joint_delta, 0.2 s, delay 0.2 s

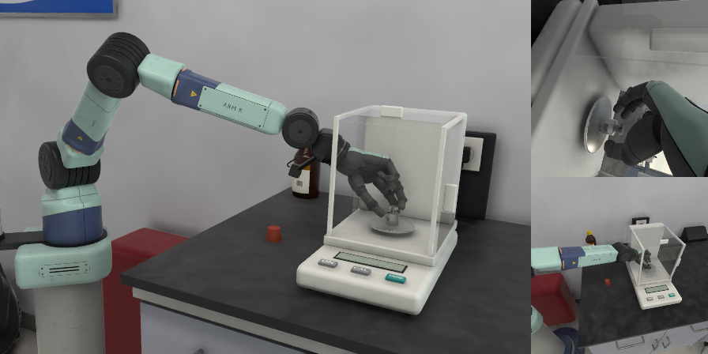R joints -114 -48 -136 71 -30 16 -64, 634 -484 974, 29 -68 -67, 92 39 0, 42, tips 15 19 124, 23 76 125, 6 75 125, -10 40 65, -21 39 59. Camera 86 -1393 1289, 29 92 -24, 95 -30 3

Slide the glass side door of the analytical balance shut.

R610569569621499481502499t500500500i500498500m500500500r500500501l500500500
